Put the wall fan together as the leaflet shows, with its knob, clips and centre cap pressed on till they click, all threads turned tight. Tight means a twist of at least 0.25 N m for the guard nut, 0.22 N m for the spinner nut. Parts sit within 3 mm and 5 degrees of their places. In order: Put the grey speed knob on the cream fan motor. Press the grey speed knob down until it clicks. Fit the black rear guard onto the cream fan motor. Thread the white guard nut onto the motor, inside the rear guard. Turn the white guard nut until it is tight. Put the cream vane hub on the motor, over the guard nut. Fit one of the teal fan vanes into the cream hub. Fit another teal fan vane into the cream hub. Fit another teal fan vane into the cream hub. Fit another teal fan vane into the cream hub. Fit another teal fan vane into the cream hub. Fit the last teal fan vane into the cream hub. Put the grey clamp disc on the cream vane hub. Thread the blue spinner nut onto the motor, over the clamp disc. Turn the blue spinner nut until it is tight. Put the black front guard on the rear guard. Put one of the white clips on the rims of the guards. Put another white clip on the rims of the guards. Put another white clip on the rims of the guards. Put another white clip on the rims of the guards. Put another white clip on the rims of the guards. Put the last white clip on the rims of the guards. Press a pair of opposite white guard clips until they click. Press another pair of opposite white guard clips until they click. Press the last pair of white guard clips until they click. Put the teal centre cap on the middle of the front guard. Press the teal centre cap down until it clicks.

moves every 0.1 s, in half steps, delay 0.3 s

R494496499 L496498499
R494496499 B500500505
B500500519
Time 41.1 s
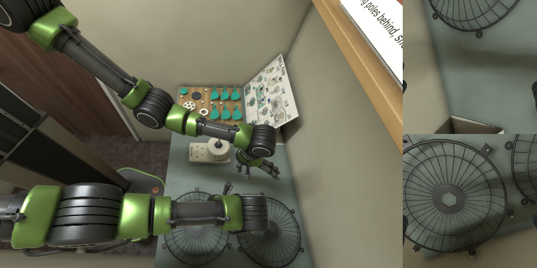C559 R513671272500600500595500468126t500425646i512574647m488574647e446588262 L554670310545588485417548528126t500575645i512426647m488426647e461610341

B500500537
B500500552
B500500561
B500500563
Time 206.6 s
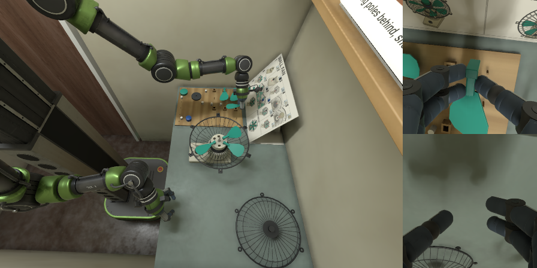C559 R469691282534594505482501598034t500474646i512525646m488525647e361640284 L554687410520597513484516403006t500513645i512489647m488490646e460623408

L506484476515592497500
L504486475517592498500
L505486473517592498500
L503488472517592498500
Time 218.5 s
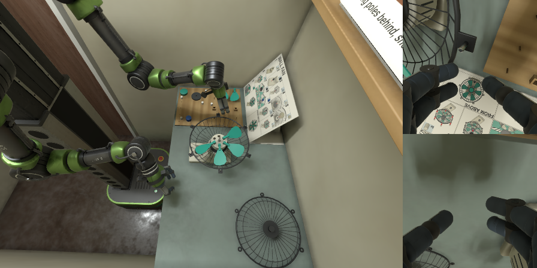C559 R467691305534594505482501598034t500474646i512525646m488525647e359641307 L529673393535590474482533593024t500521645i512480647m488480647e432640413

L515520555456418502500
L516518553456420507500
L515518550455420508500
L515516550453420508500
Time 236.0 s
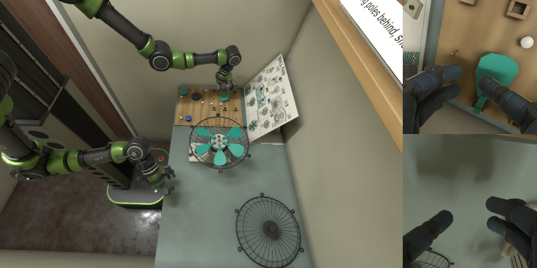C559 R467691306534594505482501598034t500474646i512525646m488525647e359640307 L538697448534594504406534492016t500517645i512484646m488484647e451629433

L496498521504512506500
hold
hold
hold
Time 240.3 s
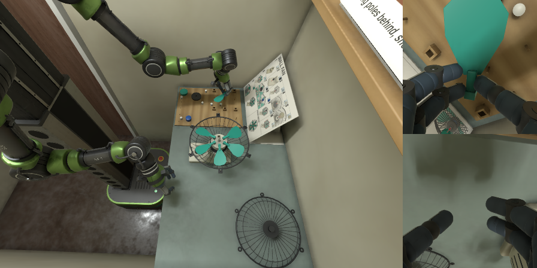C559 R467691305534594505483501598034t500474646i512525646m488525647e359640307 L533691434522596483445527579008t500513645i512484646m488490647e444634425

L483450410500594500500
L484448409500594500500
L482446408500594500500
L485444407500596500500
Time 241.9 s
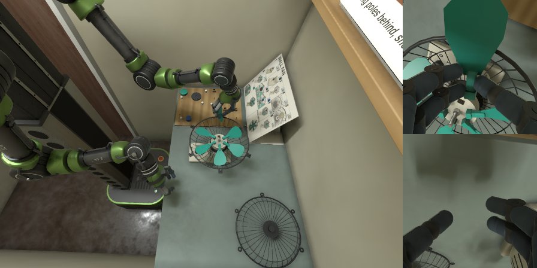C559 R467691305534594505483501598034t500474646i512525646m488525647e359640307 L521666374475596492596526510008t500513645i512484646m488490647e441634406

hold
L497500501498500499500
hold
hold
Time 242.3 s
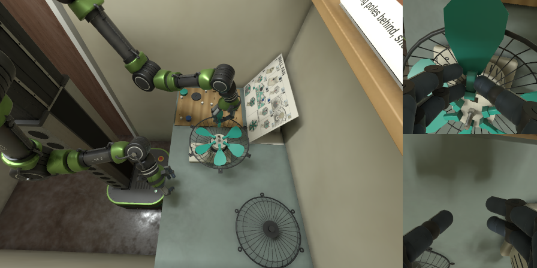C559 R467691305534594505483501598034t500474646i512525646m488525647e359640307 L520668371473596495596527499008t500513645i512484646m488490647e441634405

L498498472503504499500
L499500445507508499500
L499508432510510498500
L496520437510508498500
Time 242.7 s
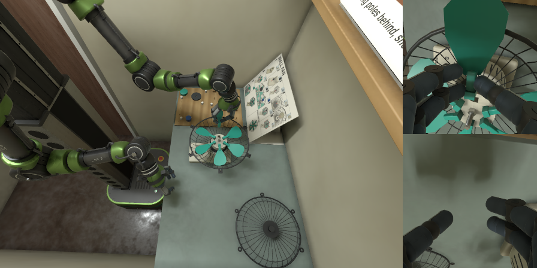C559 R467691305534594505483501598034t500474646i512525646m488525647e359640307 L520668371474596494596526499008t500513645i512484646m488490647e441634405

L496518460
L497512480
L498504495500502500500
hold
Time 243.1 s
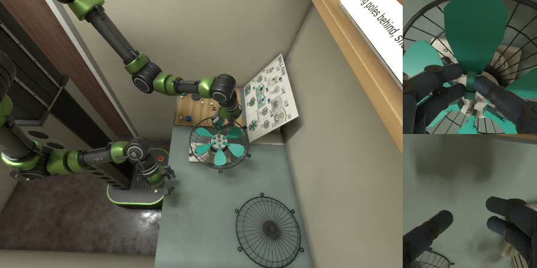C559 R467691305534594505483501598034t500474646i512525646m488525647e359640307 L520670361474597501597526496008t500513645i512484646m488490647e443632399

hold
hold
L497500501
L497502501
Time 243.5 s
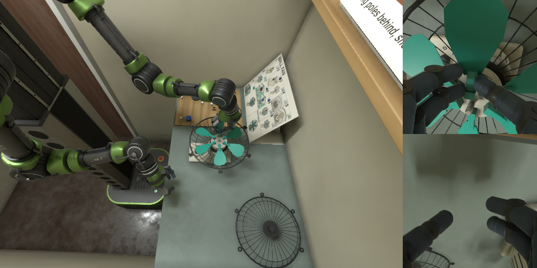C559 R467691305534594505483501598034t500474646i512525646m488525647e359640307 L520671360474597501596526495008t500513645i512484646m488490647e443632399

L497506501
hold
L499506502
hold
L497504501
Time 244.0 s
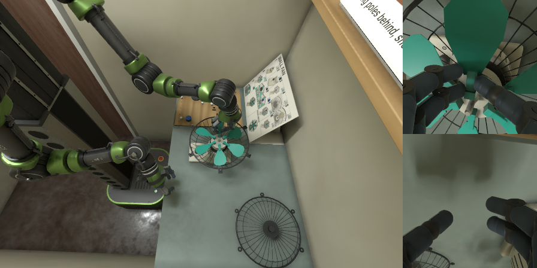C559 R467691305534594505483501598034t500474646i512525646m488525647e359640307 L520672360474597501596526495008t500513645i512484646m488490647e443632399

L497504501
L496506503
L497508501
L497510501500498500500
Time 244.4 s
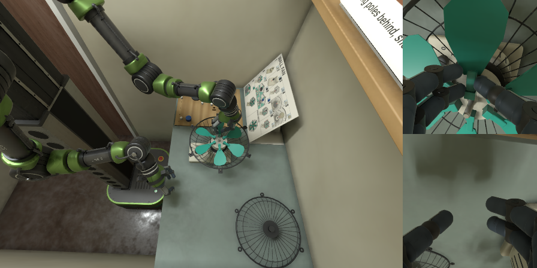C559 R467691305534594505483501598034t500474646i512525646m488525647e359640307 L520673360474597501596526495008t500512645i512484646m488490647e443632399

L497512501
L496510503500496500500
L496508503
hold
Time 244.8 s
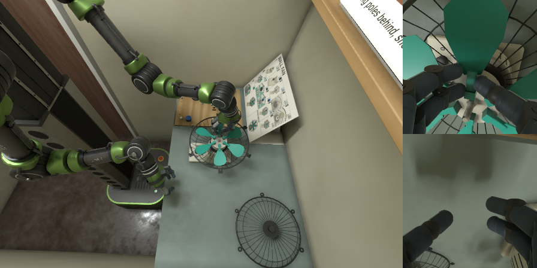C559 R467691305534594505483501598034t500474646i512525646m488525647e359640307 L520674360474597501596526496008t500513645i512484646m488490647e442632399

L497502501
hold
hold
hold
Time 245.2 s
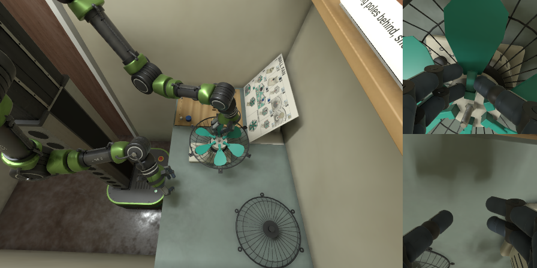C559 R467691305534594505483501598034t500474646i512525646m488525647e359640307 L520676360474597501596526497008t500513645i512484646m488490647e442632399

Lt500495499i500504499m500506498
Lt500499500i500501500m500501500
Lt500501500i500499500m500499500
Lt500502500i500497500m500498500
Lt500501499
Li500499500
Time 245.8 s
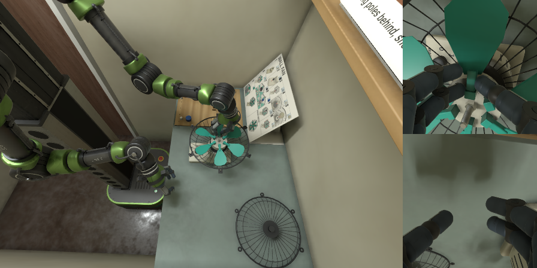C559 R467691305534594505483501598034t500474646i512525646m488525647e359640307 L520676360474597501596526497011t500514645i512483647m488488648e442632399

L499498502i500501500
L499496502i500503500
L499490502
L497478501
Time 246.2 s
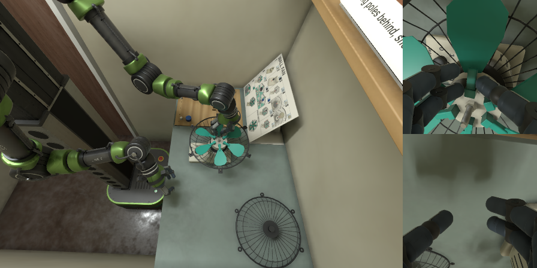C559 R467691305534594505483501598034t500474646i512525646m488525647e359640307 L520676360474597501596526497013t500515644i512482646m488487648e442632399

L497466501m500497500
L497458501t500501501m500496499
L497462501t500502501m500497499
L499474502
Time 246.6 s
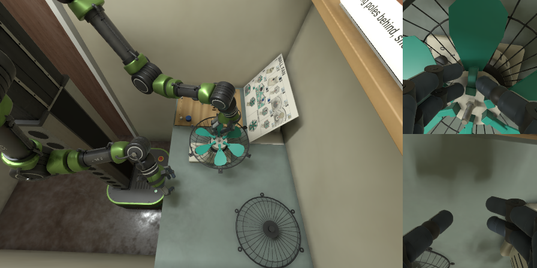C559 R467691305534594505483501598034t500474646i512525646m488525647e359640307 L520673360474597500597526497012t500515644i512484646m488487648e442632399

L499486502
hold
hold
hold
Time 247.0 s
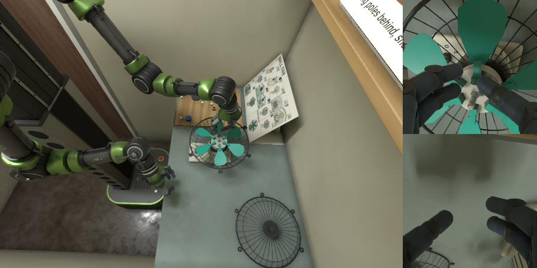C559 R467691305534594505483501598034t500474646i512525646m488525647e359640307 L520669360474597501596526497015t500517645i512484646m488484647e443631399

L488496528499494497500t500504500i500496500m500497500
L479496559500490496500t500512500i500488500m500488500
L466492593501484494500t500520500i500480500m500480500
L459492614502480492500t500520500i500480500m500480500
L455494627501478489500
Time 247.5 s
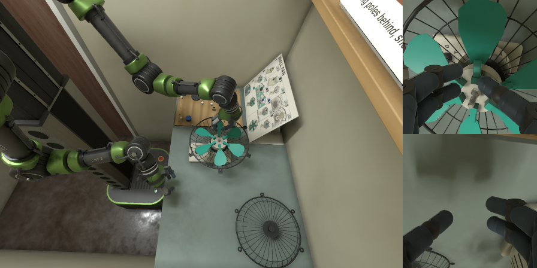C559 R467691305534594505483501598034t500474646i512525646m488525647e359640307 L520668362474597500597526499019t500519645i512482646m488482647e441633401

L453504631501476489500
L452522628501476489500
L455538623503476490500
L457552619503476490500
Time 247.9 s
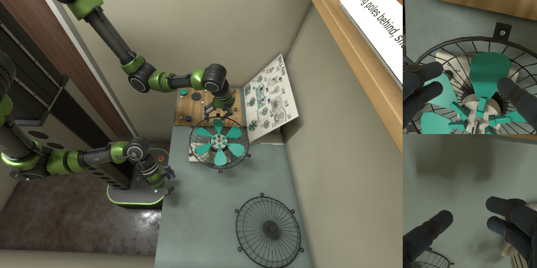C559 R467691305534594505482501598034t500474646i512525646m488525647e359640307 L514667379480598498597520509061t500540645i512462647m488462647e431640410

L458558618505478491500
L459562619505478491500
L460564617505478491500
L460564617505478491500
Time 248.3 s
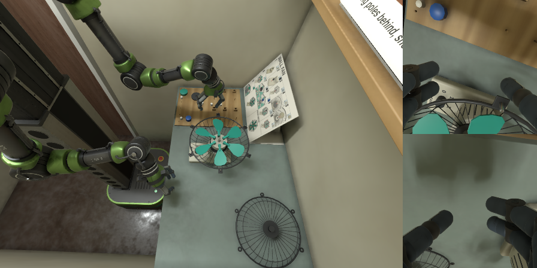C559 R467691305534594505482501598034t500474646i512525646m488525647e359641308 L507673399486599496596515522063t500541645i512461646m488461647e417645418

L459562619505478491500
L459560619505478491500
L458558618505478491500
L458556618505480491500
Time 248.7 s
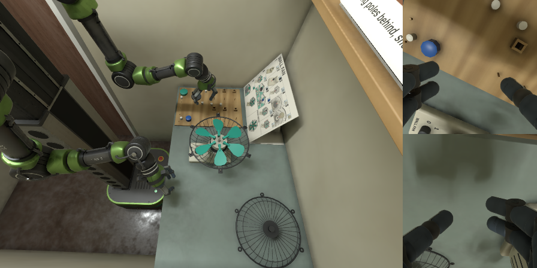C559 R467691305534594505482501598034t500474646i512525646m488525647e359641308 L501684418491599496593510534063t500541645i512461646m488460647e405647422

L459552614505480491500
L465546599505484491500
L473536578505488494500
L482522549
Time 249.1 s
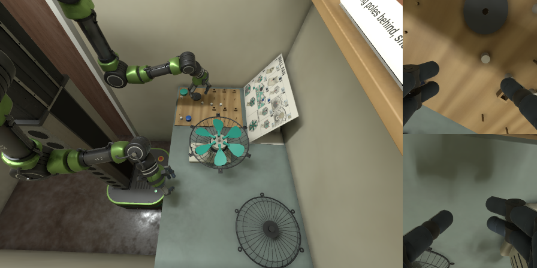C559 R467691305534594505482501598034t500474646i512525646m488525647e360641308 L495693437496600497589505545063t500541645i512461646m488460647e396647423

L492510525
hold
hold
hold
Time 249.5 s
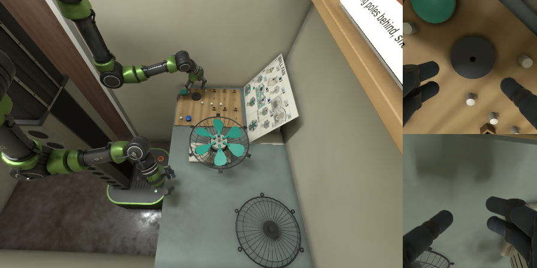C559 R467691305534594505483501598034t500474646i512525646m488525647e360641308 L491699449499600499586501551063t500541645i512461646m488460647e393647422

hold
L498526499
L499552497
L499566497
L498560499
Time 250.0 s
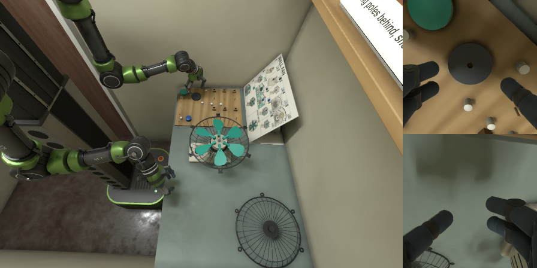C559 R467691305534594505483501598034t500474646i512525646m488525647e360641307 L491699450499600499586501551063t500541645i512461646m488460647e393647422

L498540499
hold
hold
hold
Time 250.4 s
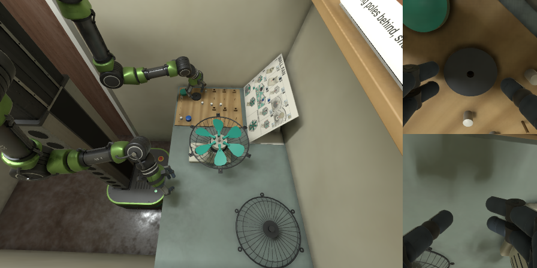C559 R467691305534594505483501598034t500474646i512525646m488525647e360641307 L491709450499600499586501551063t500541645i512461646m488460647e393647422

hold
Lt500496500i500504500m500504500
Lt500495500i500505500m500505500
Lt500495500i500505500m500505500
Lt500495500i500505500m500505500
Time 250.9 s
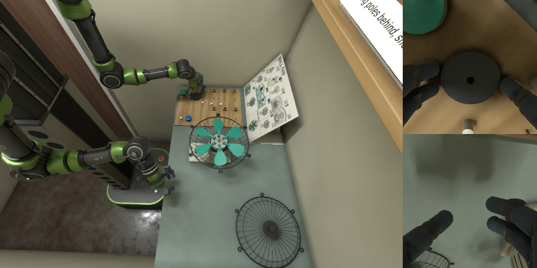C559 R467691305534594505483501598034t500474646i512525646m488525647e360641307 L491711449499600499586501551063t500541645i512461646m488461647e393647422

Lt500495500i500505500m500505500
L500498500500498500500t500501500i500505500m500501500
Lt500497500i500502500m500502500
Lt500494499i500503499m500504499
